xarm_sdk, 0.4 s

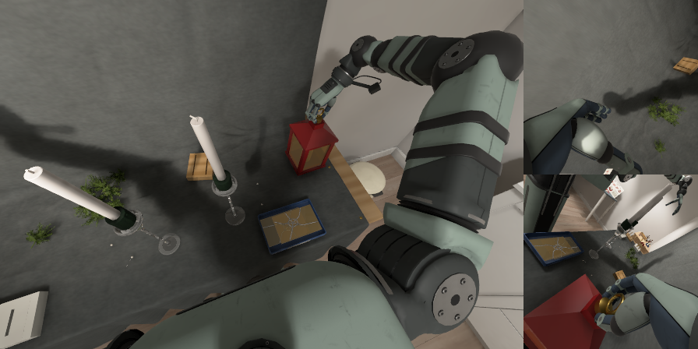R 510 -360 235, -1 0 -100, -8 100 1, 21, tips 12 22 104, 20 55 105, 5 56 104, -9 34 50. L 417 552 521, 0 0 -100, -98 19 0, 81, tips 13 10 103, 18 -89 104, 3 -90 105, -11 -90 102. Base. Head -20 59. Camera 117 -23 686, 48 -18 -86, -34 -94 0
right.set_servo_cartesian([510.2, -360.2, 234.5, 179.7, -0.4, -175.4])
right.set_gripper_position(218)
right.move_thumb(11.7, 22.1, 103.9)
right.move_index(20.0, 55.2, 104.8)
right.move_middle(4.9, 55.5, 104.4)
right.move_ring(-8.8, 34.2, 50.2)
left.set_servo_cartesian([417.4, 551.6, 520.5, 179.9, -0.1, -101.1])
left.set_gripper_position(850)
left.move_thumb(12.6, 10.3, 103.3)
left.move_index(17.7, -89.0, 104.3)
left.move_middle(3.4, -89.5, 105.3)
left.move_ring(-10.6, -90.1, 102.1)
base.move(0.0, 0.0, 0.0)
head.move(-19.9, 59.0)

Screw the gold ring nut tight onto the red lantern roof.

right.set_servo_cartesian([510.5, -359.3, 233.1, 180.2, -0.6, -227.0])
right.set_gripper_position(56)
right.move_thumb(14.8, 38.1, 100.0)
right.move_index(19.1, 47.9, 103.4)
right.move_middle(4.8, 48.8, 102.4)
right.move_ring(-8.8, 35.6, 47.6)
left.set_servo_cartesian([418.2, 552.2, 520.1, 179.9, -0.1, -101.1])
base.move(-0.1, 0.0, 0.0)
